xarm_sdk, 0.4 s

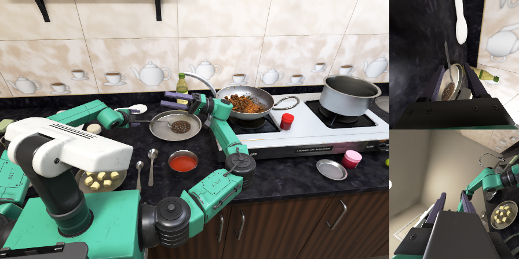R 480 -198 300, -12 94 31, 33 33 -88, 40. L 700 -53 78, 78 -34 -52, 53 -7 84, 50. Camera -240 -209 710, 79 -10 -61, -11 -99 2
right.set_servo_cartesian([480.1, -197.7, 299.8, -70.6, -20.7, 0.4])
right.set_gripper_position(426)
left.set_servo_cartesian([700.5, -52.7, 78.1, 121.9, 7.2, 71.3])
left.set_gripper_position(530)

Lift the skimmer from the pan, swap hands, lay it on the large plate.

right.set_servo_cartesian([480.6, -197.6, 299.6, -70.6, -20.7, 0.3])
left.set_servo_cartesian([688.6, -48.4, 111.8, 122.5, 7.5, 71.3])
left.set_gripper_position(531)
